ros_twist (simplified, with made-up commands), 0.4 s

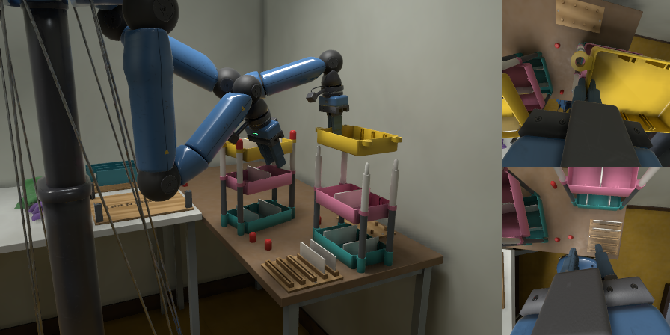R 420 -124 323, 42 12 -90, 26 -97 0, 34. L 683 -37 358, 10 -5 -99, -2 -100 5, 7. Base. Camera -144 -1189 636, 40 88 -27, 91 -42 -1

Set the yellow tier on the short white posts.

right_twist: {linear: {x: 0.000, y: 0.000, z: 0.000}, angular: {x: 0.00, y: 0.00, z: 0.00}}
right_gripper: {position: 0.034}
left_twist: {linear: {x: 0.001, y: -0.001, z: -0.013}, angular: {x: 0.00, y: 0.00, z: 0.00}}
left_gripper: {position: 0.000}
cmd_vel: {linear: {x: 0.000, y: 0.000}, angular: {z: 0.000}}
